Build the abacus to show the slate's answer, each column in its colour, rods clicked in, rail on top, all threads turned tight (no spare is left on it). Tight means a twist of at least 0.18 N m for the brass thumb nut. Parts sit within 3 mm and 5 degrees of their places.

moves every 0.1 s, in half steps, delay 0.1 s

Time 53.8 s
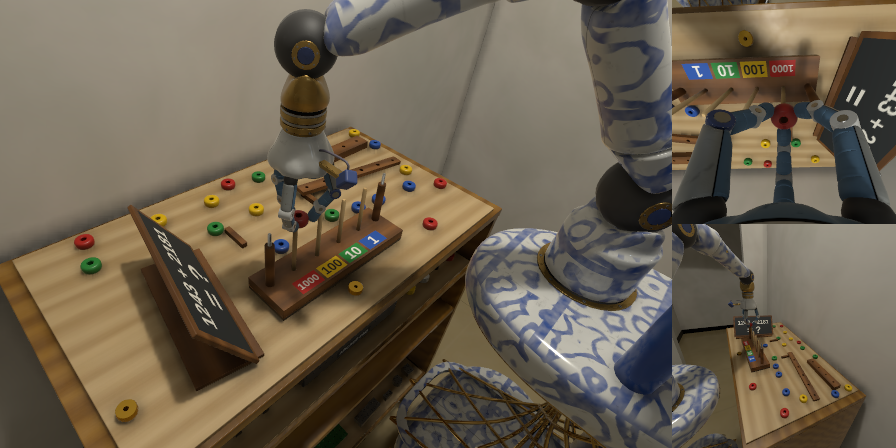C540 R495601375499600500404499472026t500479646i518511646m483510646e570510376

R498502502
hold
hold
hold
hold
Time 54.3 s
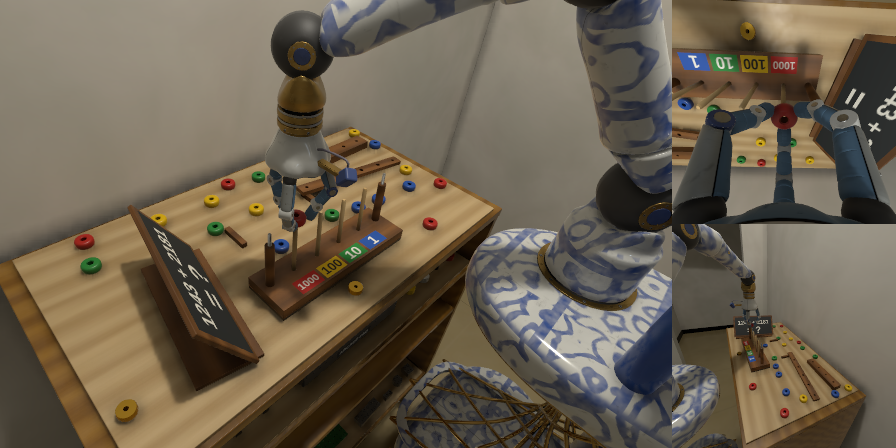C540 R495601375499600500404499470026t500479646i519510646m483510646e570510377

hold
R500504502
R501510504
R501514504
R500518502
R500526500
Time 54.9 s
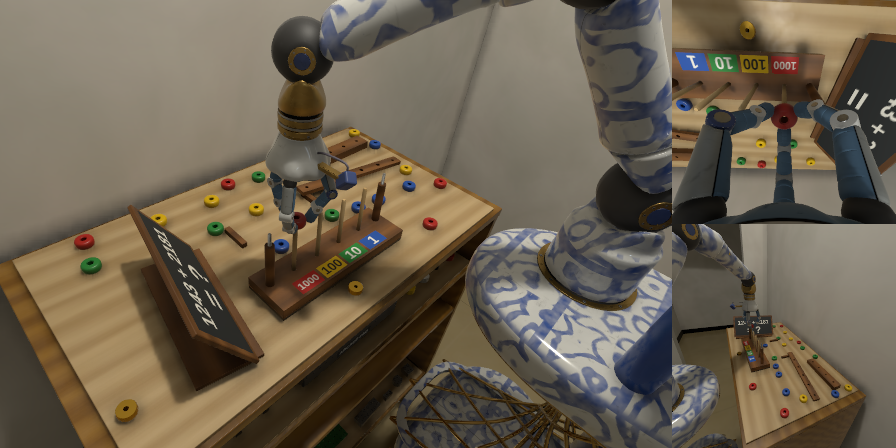C540 R495603375499600500404499470026t500479646i519510646m483510646e570511377

R500536500
R500554500
R500570500
R500578500i488493494m511494495
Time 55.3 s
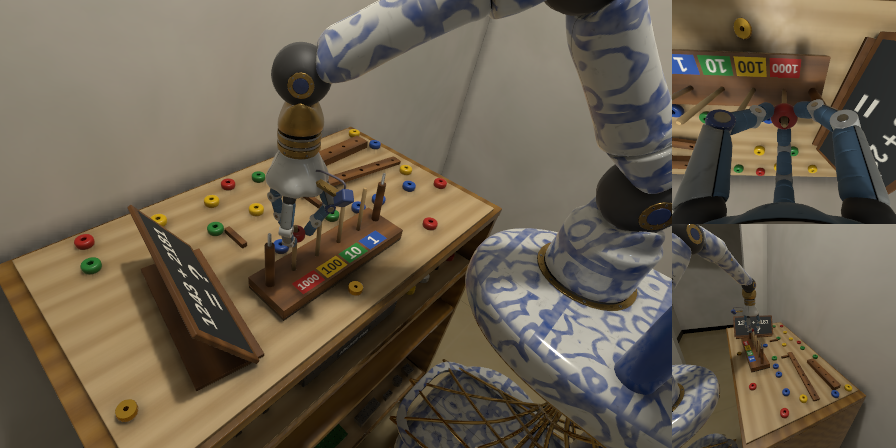C540 R495612375499600500404500470026t500479646i519510646m483510646e567513377

R500574502
R500550502
R502526500
R502510500
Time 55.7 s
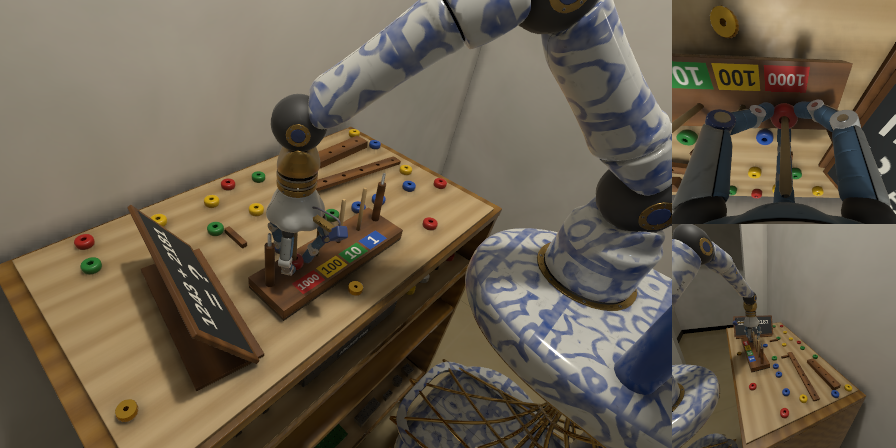C540 R494627376500600500404500470026t500479646i519511646m483510646e561518378

hold
hold
hold
R500498500t500505498i494496497m505496497
R500490500t500499500i499500500m501500500
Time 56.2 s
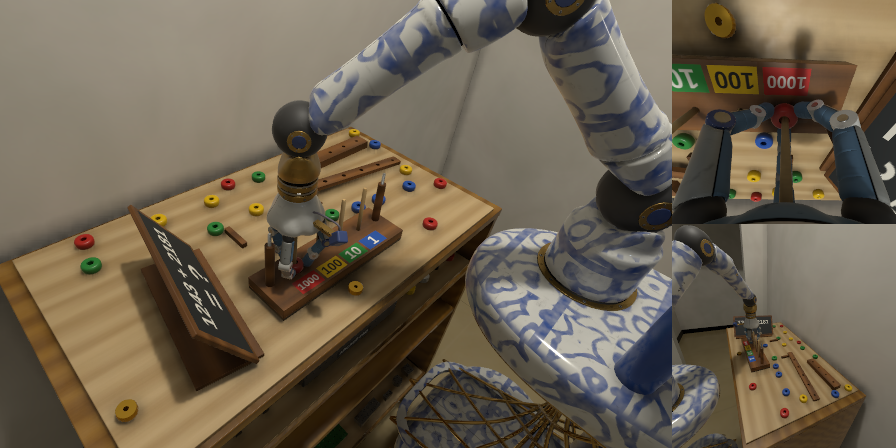C540 R494628376499600500404499470026t500479646i519511646m483510646e560519378

R500462500i501500500m499500500
R500430500t500499500i501501500m499501500
R500408502t500498500i502501500m498501500
R506398507t500497500i502501500m498501500
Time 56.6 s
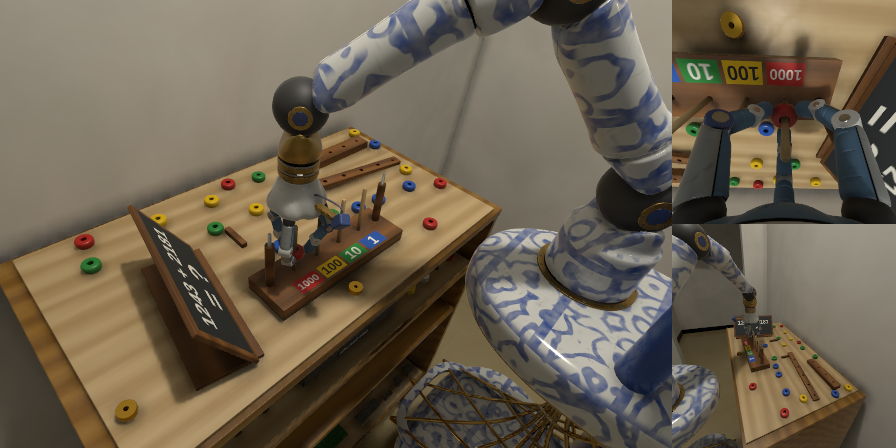C540 R494617376499600500404499470030t500477646i521512646m481511646e564516378

R521404524t500491500i507504500m492505500
R540416543t500491500i507504500m491505500
R560434563i506504500
R578454580
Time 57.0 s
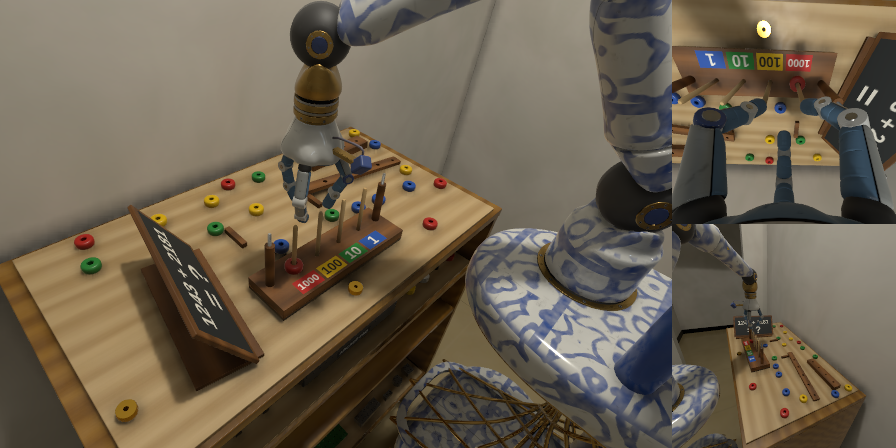C540 R503596384499600500404499470048t500467646i528516646m473516646e579505380

R587474592
R594488599500502498500
R596502598
R594514599502502500500
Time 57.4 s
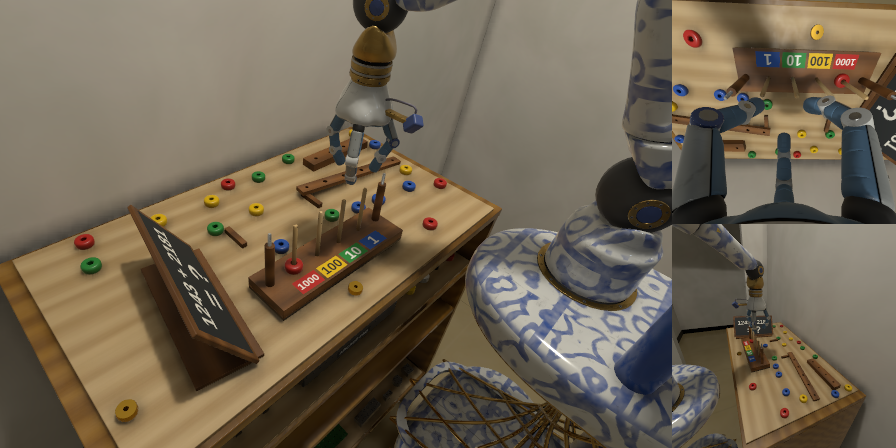C540 R520593402499600500404499471051t500466646i529517646m471517646e591500382

R594526597
R594536595
R591544593502502498500
R588552590
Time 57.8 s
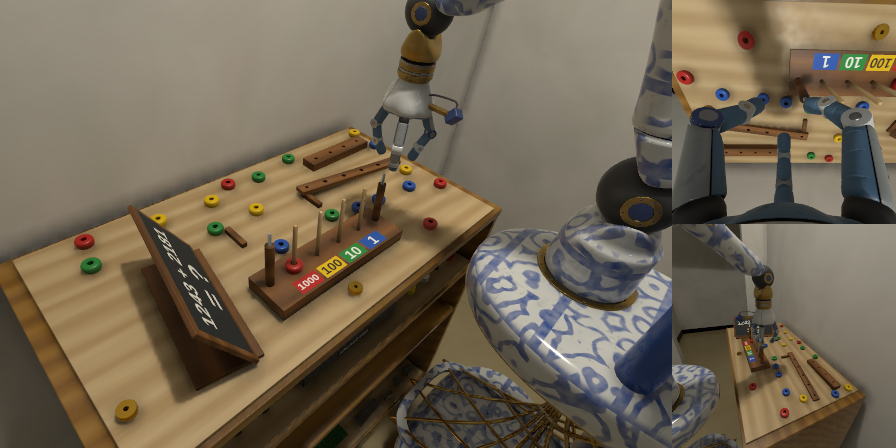C540 R541599423498600500404498472051t500466646i529517646m471517646e600497384

R586560588e490508531
R586564588e484512538
R584566587502502500500
R583568583
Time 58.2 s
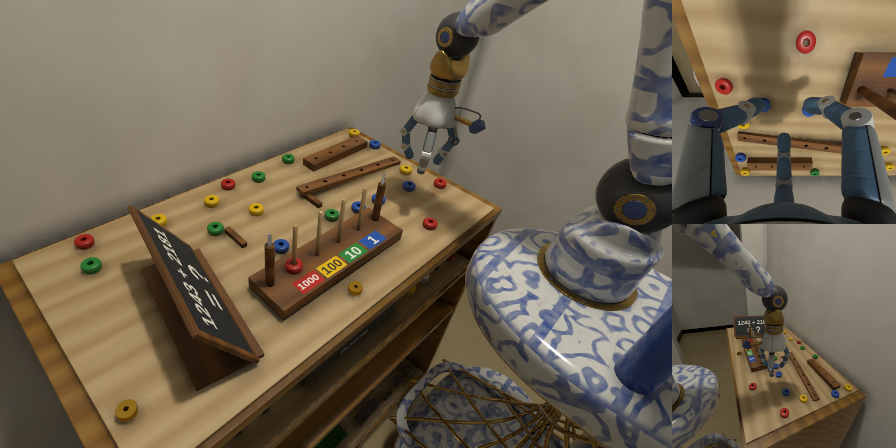C540 R560612442499600500404499473051t500466646i529517646m471517646e599499391

R576564578
R565558566
R549544549
R529526531500502500500
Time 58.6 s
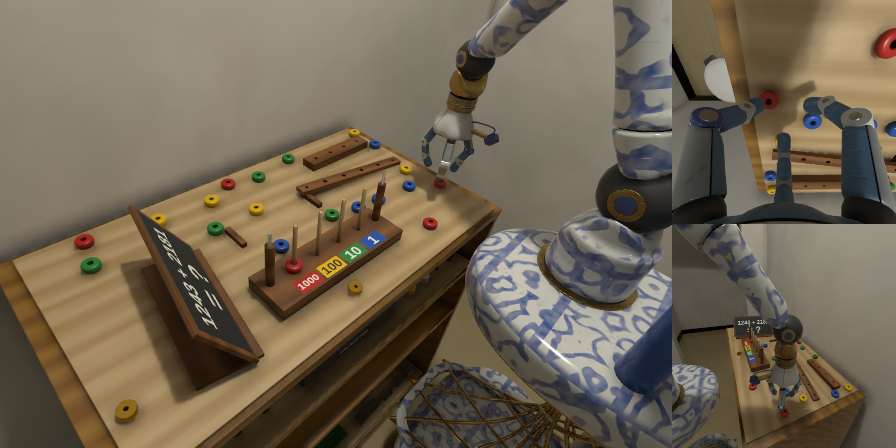C540 R575626458499600500404499473051t500466646i529517646m471517646e597504405

R513512514
R503504504
hold
hold
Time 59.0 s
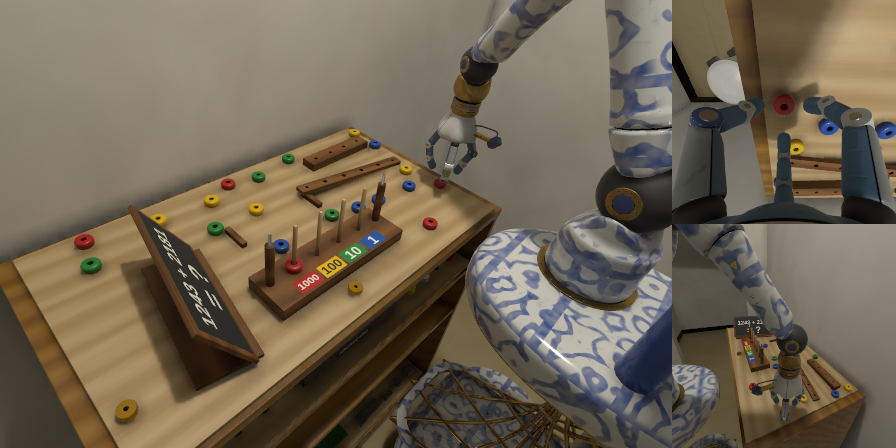C540 R578628461499600500403499474051t500466646i529517646m471517646e597506410

hold
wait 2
R500516500t500504500i496498500m504498500
R500530500
R500532500i496498500
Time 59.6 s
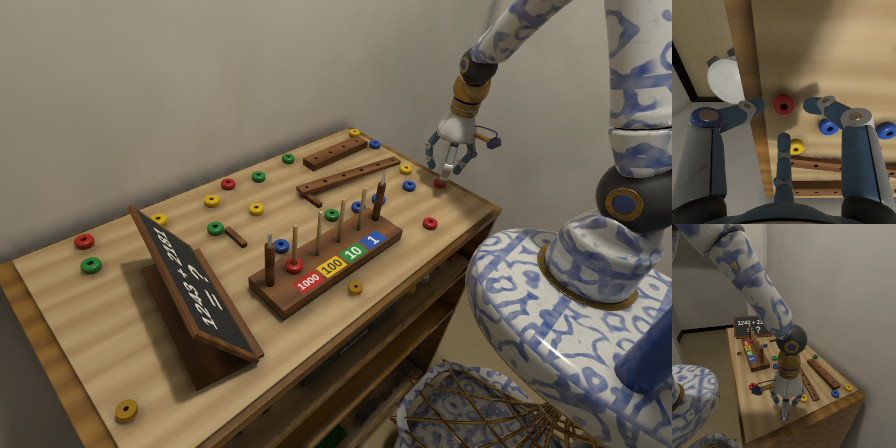C540 R578629461499600500403499474049t500467646i528517646m472516646e596507410

R502528498t500504500i496498500m503498500
R502518500i496498500m503498500
R500510500t500504500i496498500m503498500
Rt500504500i496497500m503498500
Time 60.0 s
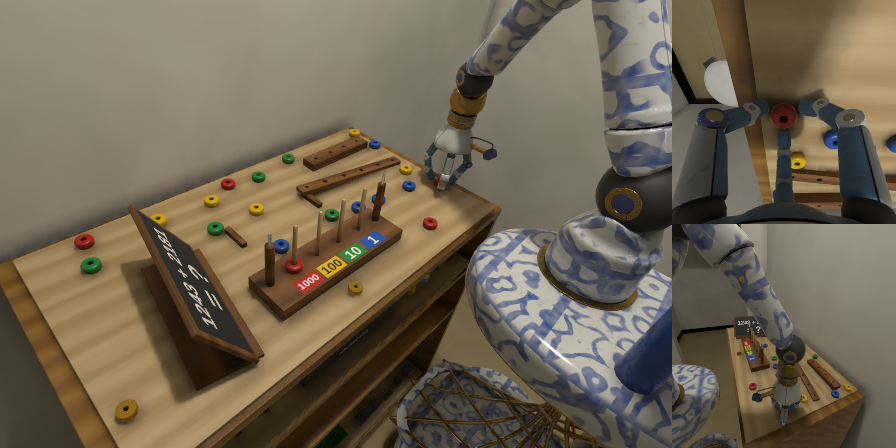C540 R578636461499600500403499474038t500473646i523514646m477514646e594510414

Ri496497500m503498500
Rt500504500i496497500m504498500
Ri496498500
Rt500499500i500500501m501499500
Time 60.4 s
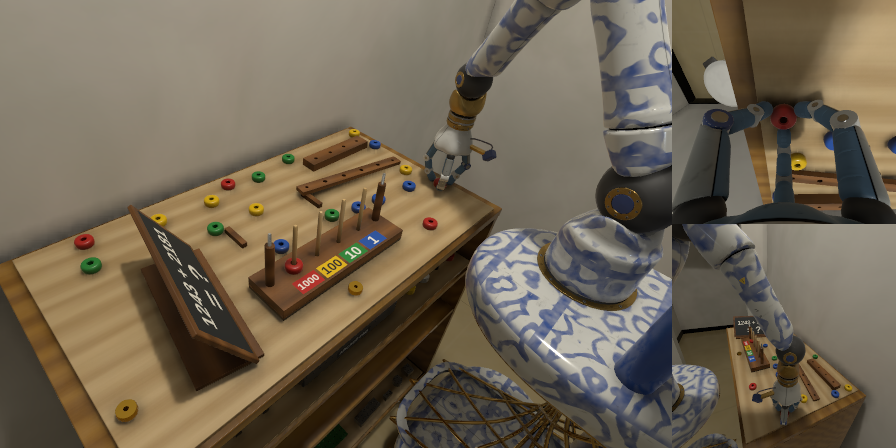C540 R578636461499600500403499474030t500477646i519511647m480512646e594510414

Rt500503499i495497498m504497498
Rt500507497i490494494m510494495
Rt500511496i486492493m513493494
hold
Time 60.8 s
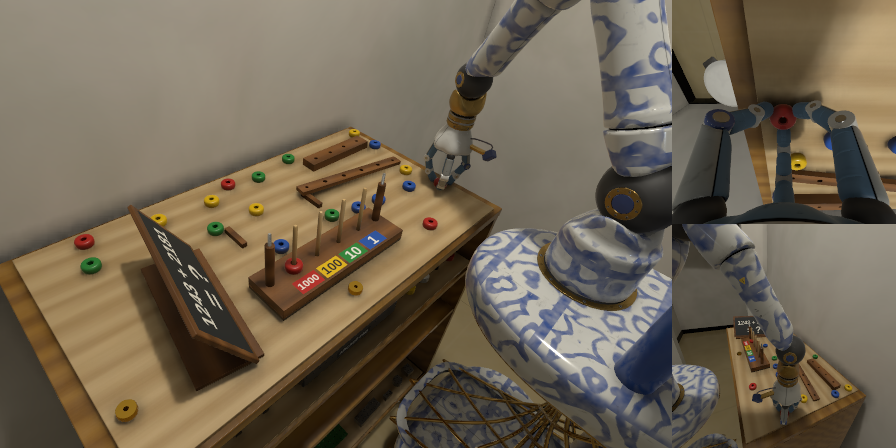C540 R578636461499600500403499474026t500478646i517509646m481511646e594510414

Ri488494494
Rm512493494
hold
R500494500i488493494
R497464496
R487432488
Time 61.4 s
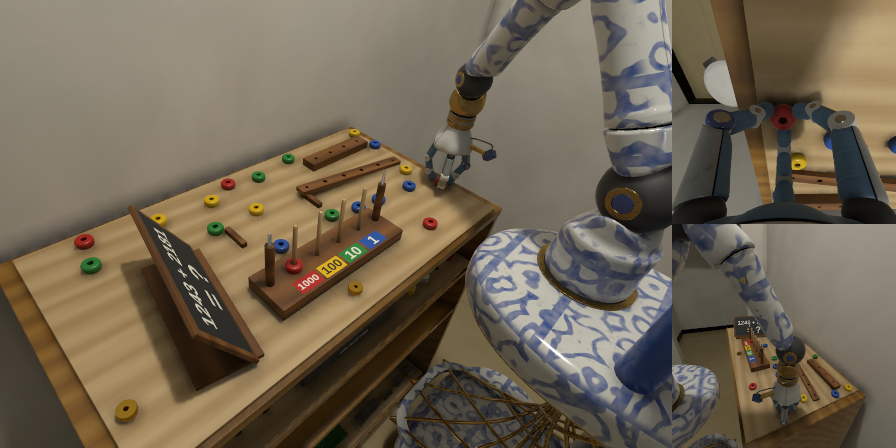C540 R578634460499600500403499474026t500478646i517510646m481511646e595508412

R466412464
R441408441
R422420422500498498500
R414436414
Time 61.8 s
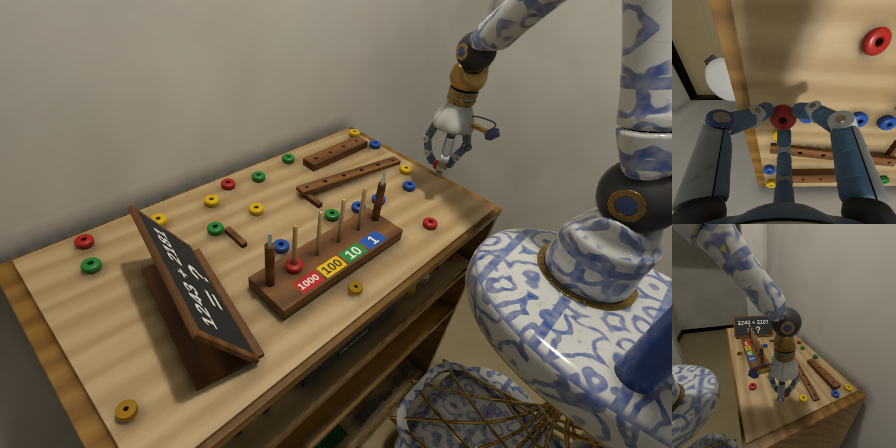C540 R570618453499600501403499474026t500478646i517509646m481511646e599502400

R411444408
R411446406498498500500
R409448407m511492495
R409450407
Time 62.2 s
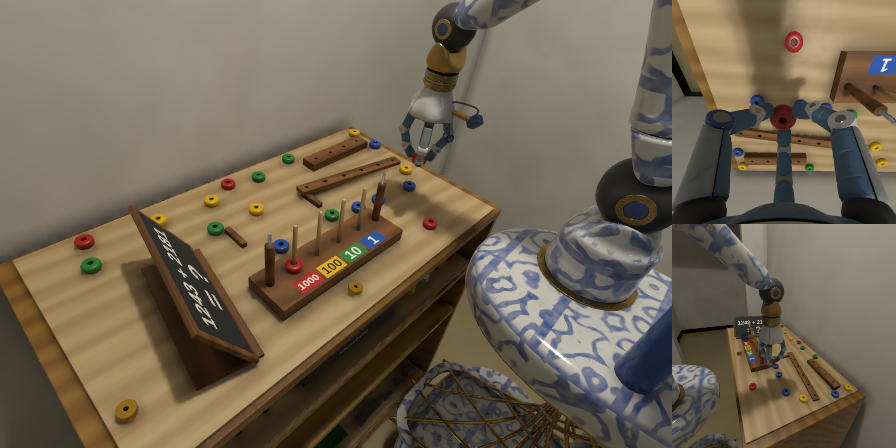C540 R549603431499600501404500473026t500478646i517509646m481511646e601497386

R406462403
R404478402498498500500
R403496400
R403508400
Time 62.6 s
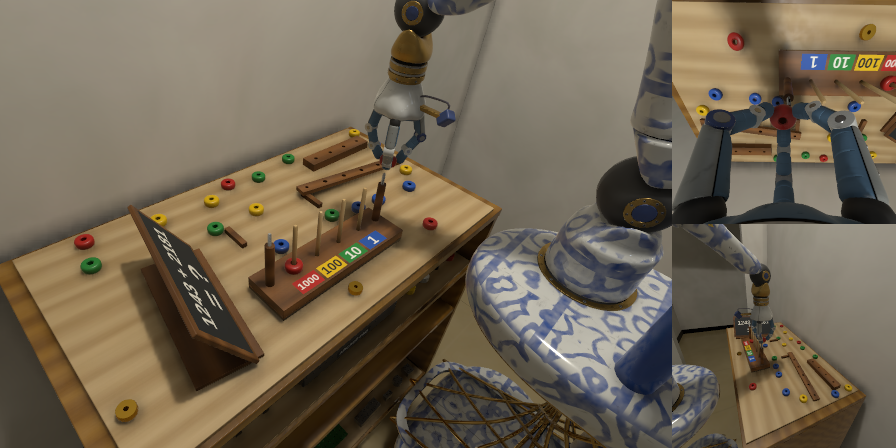C540 R532596413500600501404500472026t500478646i517510646m481511646e597498383

R405514399
R406516401498498502500
R404516402e428534476
R408516405
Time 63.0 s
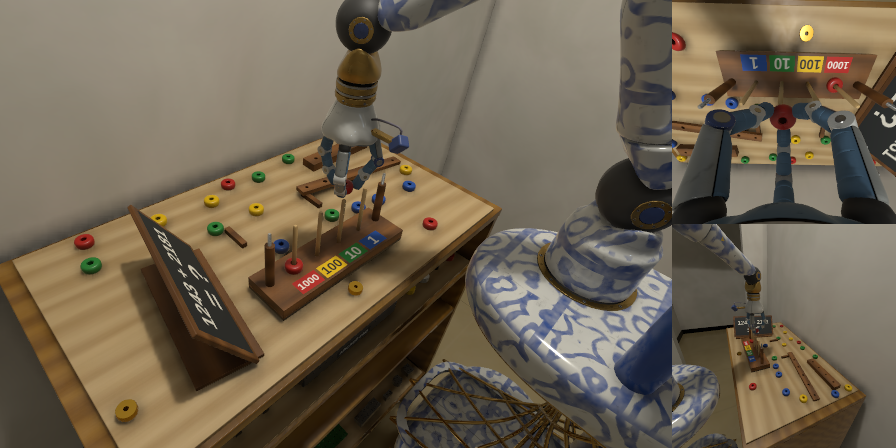C540 R511598391500600501404500472026t500478646i517510646m481511646e583503381

R429512427
R456508454500498502500
R479504480
hold
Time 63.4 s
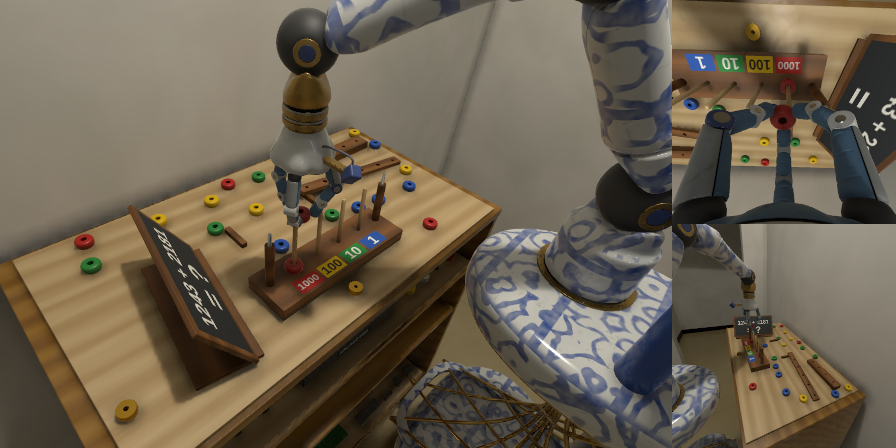C540 R496601376500600501404500471026t500478646i517510646m481511646e571510376

hold
R500500502498500500500
hold
hold
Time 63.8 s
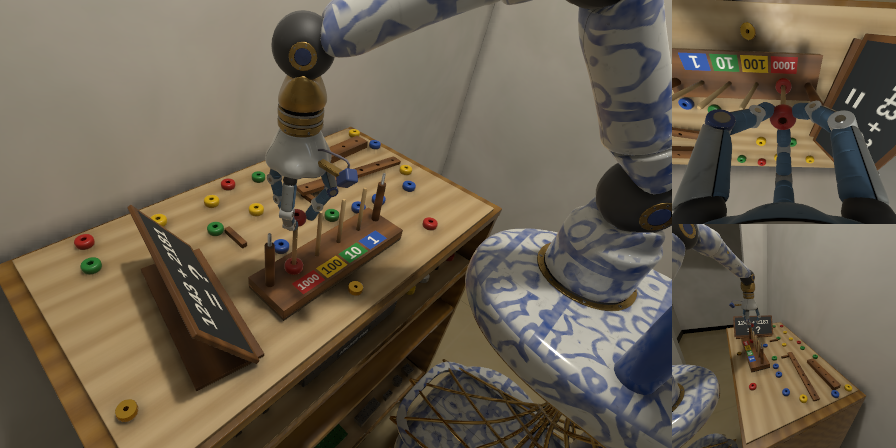C540 R495601375499600501404499471026t500478646i517510646m481511646e570510376

hold
hold
hold
R500500502
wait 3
R500504500t500510496i489494495
R500510500
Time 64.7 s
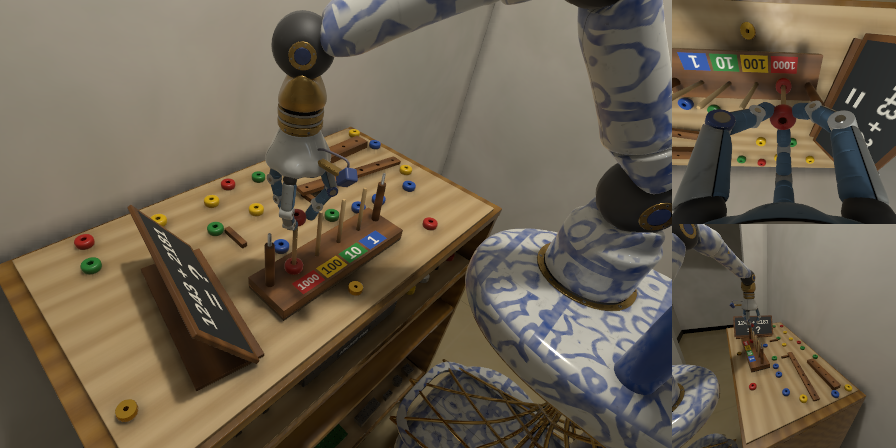C540 R495601375499600500404499471026t500478646i517510646m481511646e570510376

R500514500
R500518502
R500526502
R500536500
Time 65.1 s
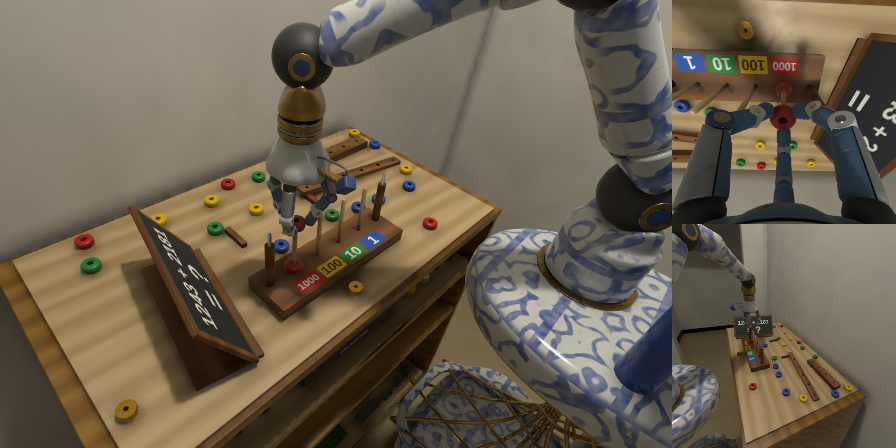C540 R495605375499600500404499470026t500478646i517510646m481511646e569511376

R500548500
R500556500
R500558500
R502556500
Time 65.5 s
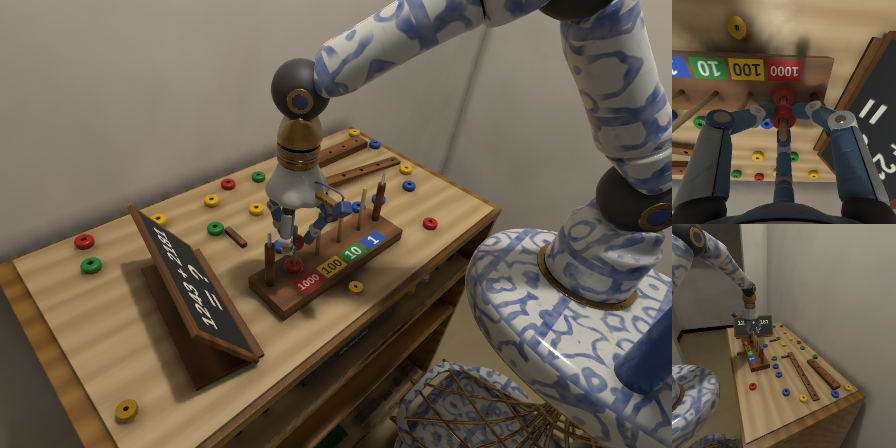C540 R494616375499600500404499470026t500478646i517510646m481511646e566514377

R502542502
R500524502
R500510500
hold
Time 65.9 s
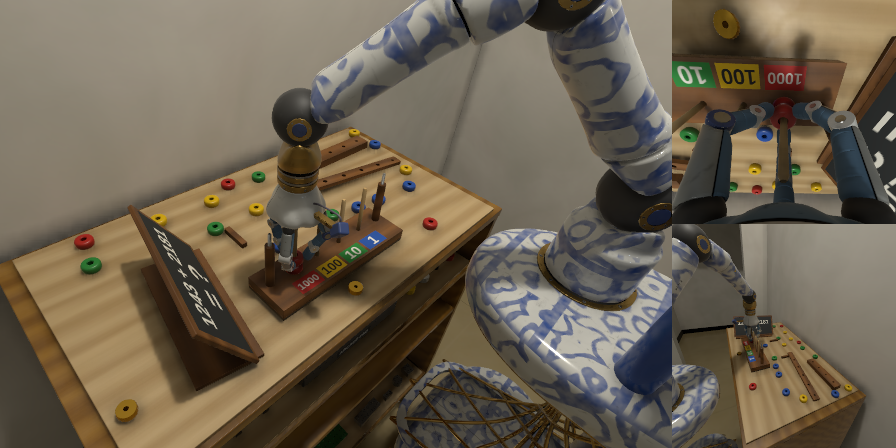C540 R494624375499600500404499470026t500478646i517510646m481511646e562517377

hold
hold
R500498500t500505498i495496498m506496498
R500490500t500499500i499500500m501500500
R500460500i501500500m499500500
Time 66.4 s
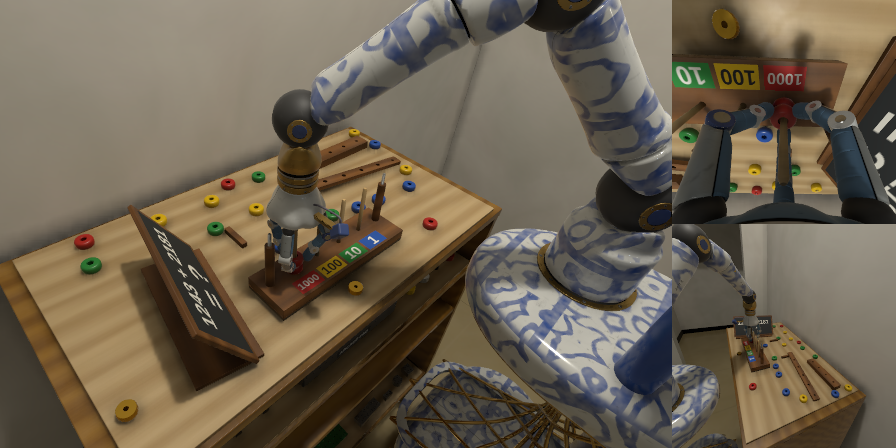C540 R494624375499600500404499470027t500478646i517510646m481511646e562517377

R501428504t500499500i501501500m499501500
R507402513500496500500t500498500i502501500m498501500
R516392525500494500500t500497500m498501500
R531404551500488500500t500492500i508505499m493504500
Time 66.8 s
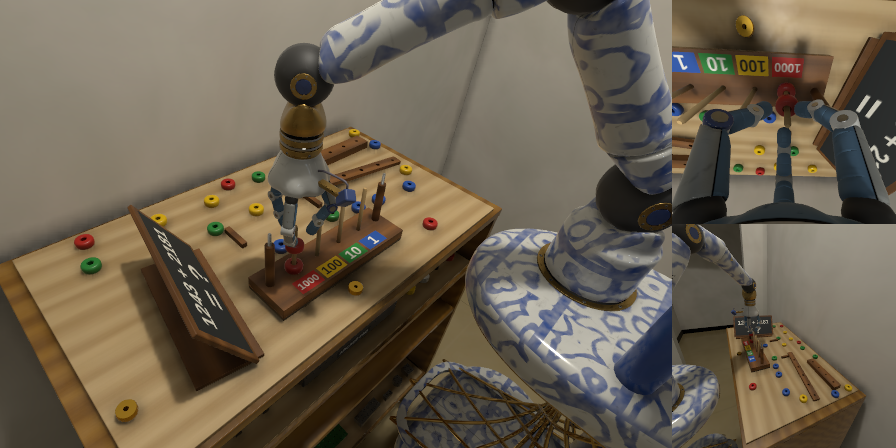C540 R496604378498600501405499468032t500475646i520511647m479512646e571510378

R546428574500482498500t500492500i509506500m492504500
R561458597500476498500t500494500i508505500
R570482610500474500500t500497500m497502500
R573502613500472500500
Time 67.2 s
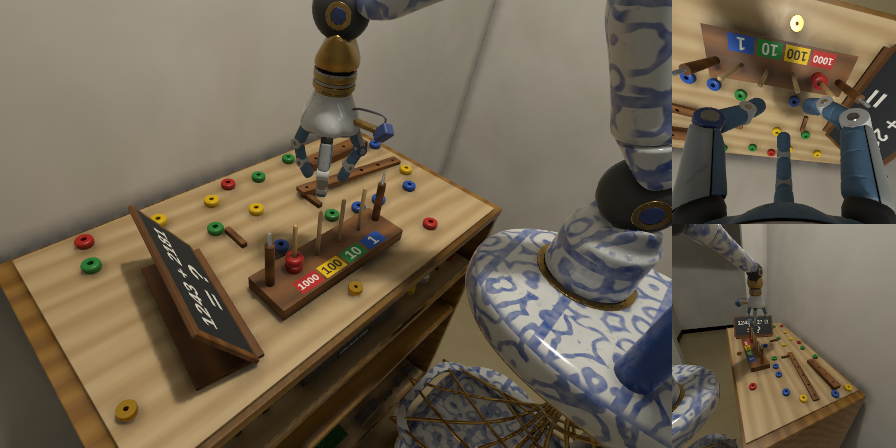C540 R507594394498600500411499455049t500467646i528517647m472516647e581504382

R573518615502472498500m499501500
R573530611502474498500
R572538609502474500500
R570544608502472500500
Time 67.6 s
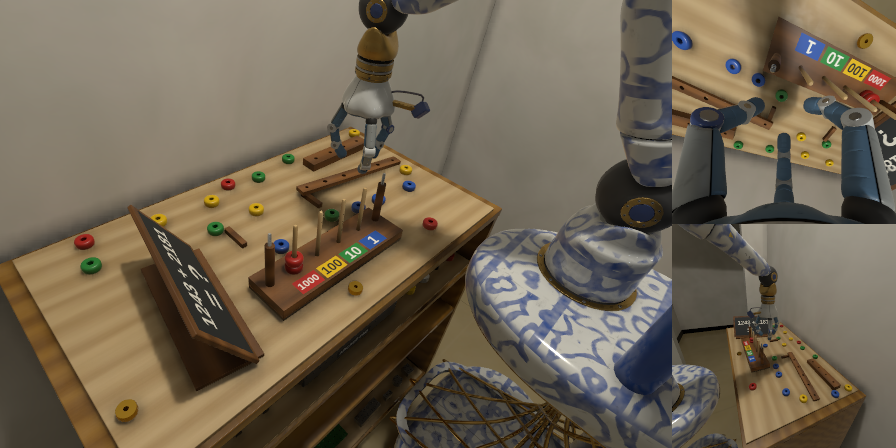C540 R523598419499600500422499438052t500466646i529517647m471517647e589502388

R570550608502472500500e500510539
R569554606500474500500e497514544
R567556602502474500500
R567560602502474500500
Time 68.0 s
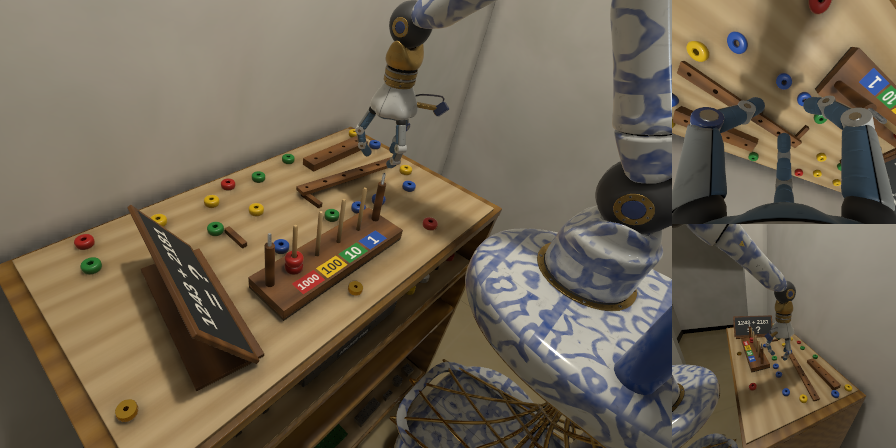C540 R540611445499600500438499421052t500466646i529517647m470517647e590505400

R567562602502476500500
R564560599502476500500
R560558592502476500500
R545544568502482500500
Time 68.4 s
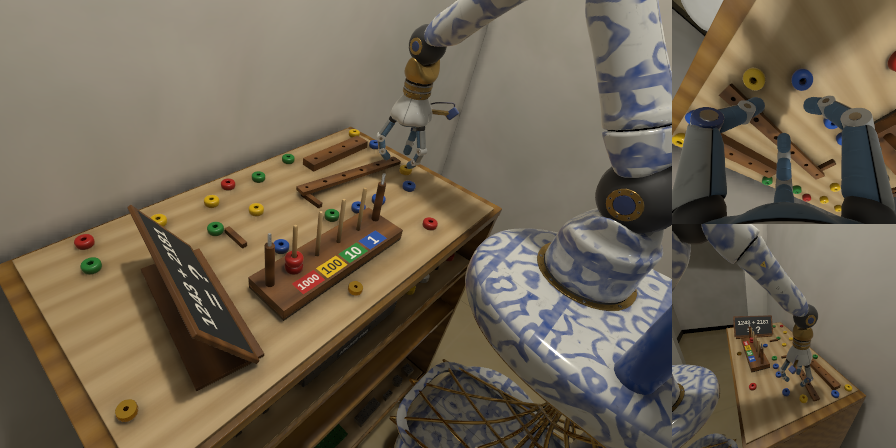C540 R554624467499600500454499411052t500466646i529517647m470517647e591512416

R530528545502490502500
R513512522502496502500
R504502507502498500500
hold
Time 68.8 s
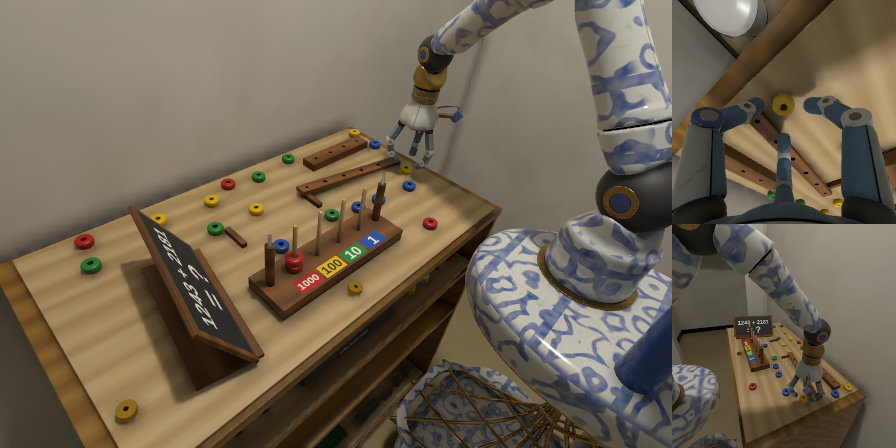C540 R558628473499600500458500409052t500466646i529517647m470517647e592515421

hold
hold
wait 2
R498514500t500504500i496497500m504498500
R498528500
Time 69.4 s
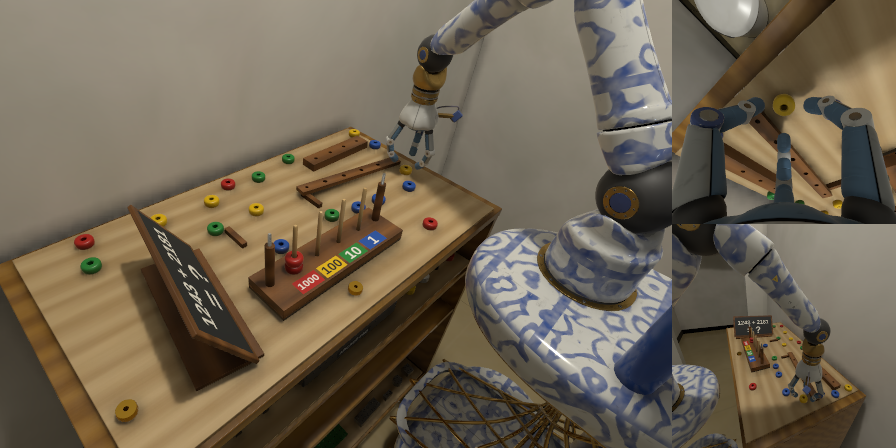C540 R558628473499600501458500409052t500466646i529517647m470517647e592515421

R500532498t500504500i496497500m504498500
R502526498t500504500i496498500m504497500
R502518500t500504500i496498500m504497500
R500510500t500504500i496498500m504497500
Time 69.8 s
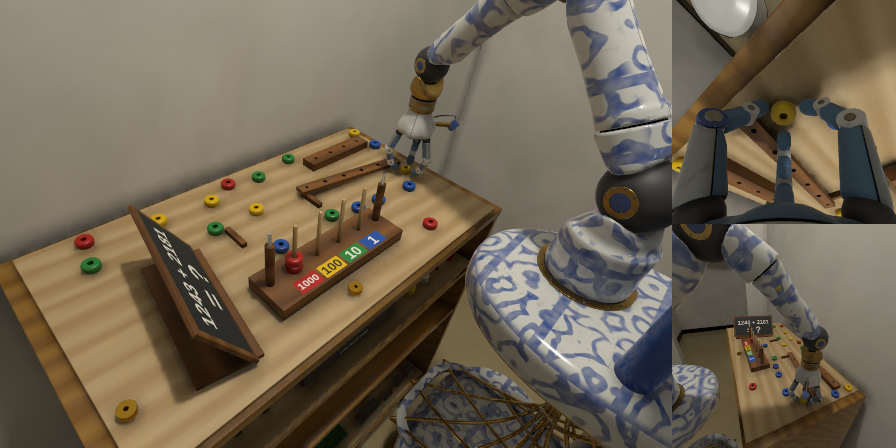C540 R558635473499600501458500409040t500472646i524514647m476514647e591518424

Rt500504500i496498500m504498500
R500500500t500504500i496498500m504498500
Rt500504500i496498500m505498500
Rt500504500i496497500m505498500
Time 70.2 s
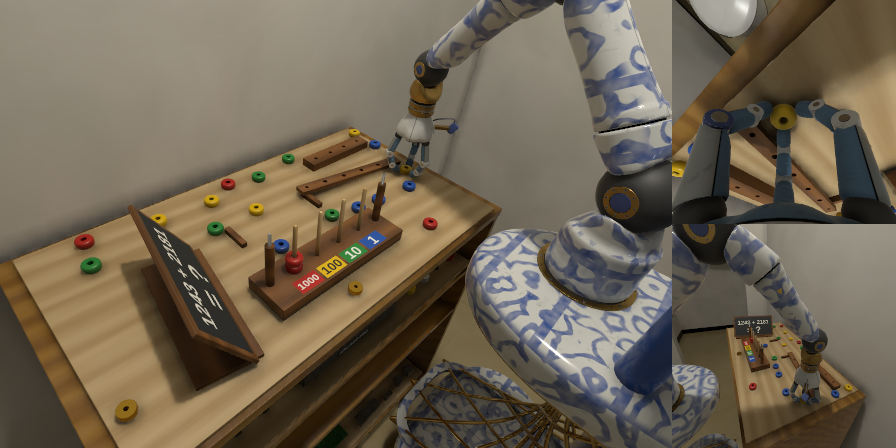C540 R558636473499600501458500409031t500477646i520512647m480512647e590518424

Rt500501500i498499499m502499499
Rt500505498i493496496m507495496
Rt500509496i488493494m512492494
Rt500510495i487492493m514492493
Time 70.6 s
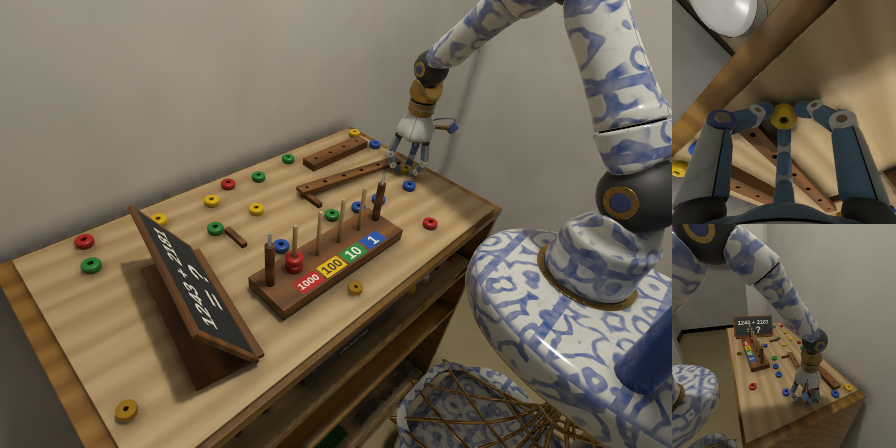C540 R558636473499600501458500409027t500478647i518510646m481511646e591518424

hold
Ri488493494
Rt500506498i492496497m509494496
hold
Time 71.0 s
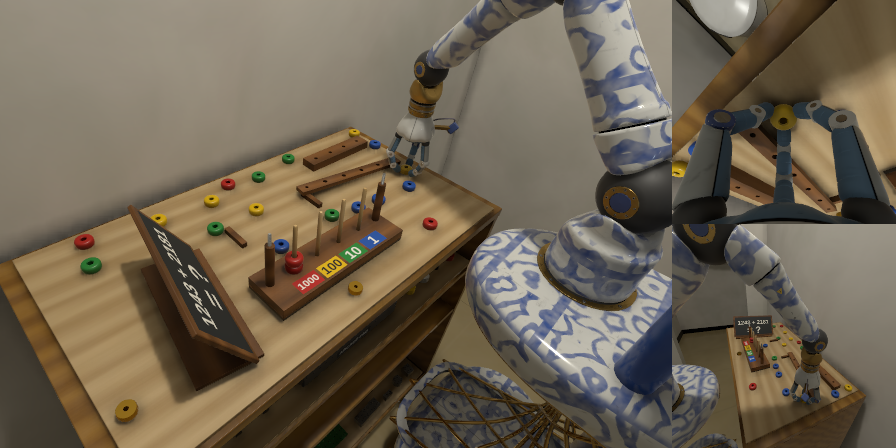C540 R558636473499600501458500409026t500479646i518510646m482511646e591518424

R500494500
R498464498t500507497
R494432491500502500500
R478414464500510500500
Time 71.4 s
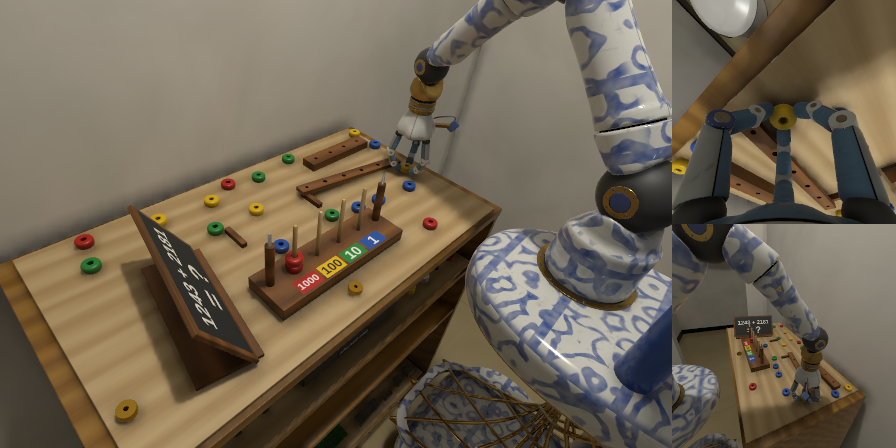C540 R557633473499600501458500409027t500478646i518510646m481510646e591517422

R460412437500516500500t500508497i490495496m510494495
R447424413498522498500t500509496i489494495m512493494
R440440398498526498500t500510496i488493494m513492494
R434452389498528500500
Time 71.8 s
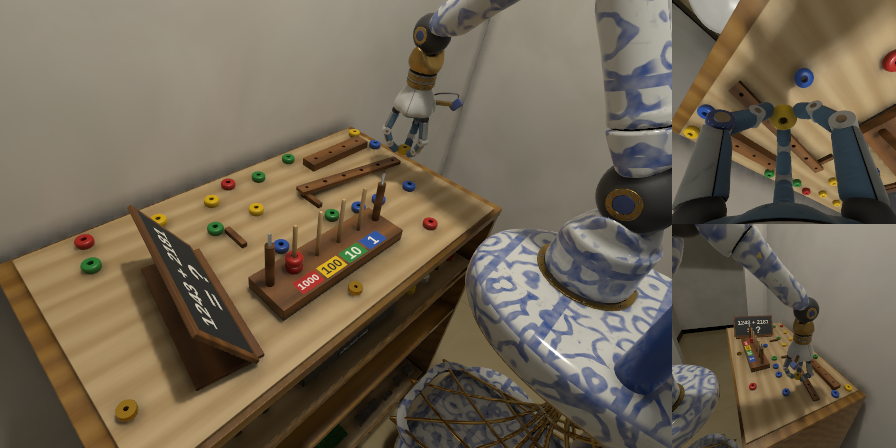C540 R548613457499600501446500416026t500478646i518510646m482510646e593505405

R431458386498528500500
R431462386498528498500
R431466386498528498500
R429474384498530500500
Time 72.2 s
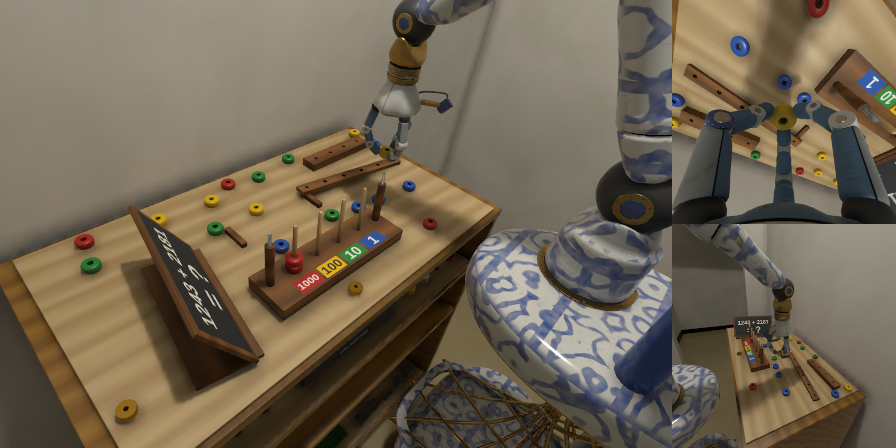C540 R533604433499600501429500429026t500478646i517510646m482510646e592502392

R431480384498530500500
R431486384498528500500
R431492384500528500500
R431500386500530500500
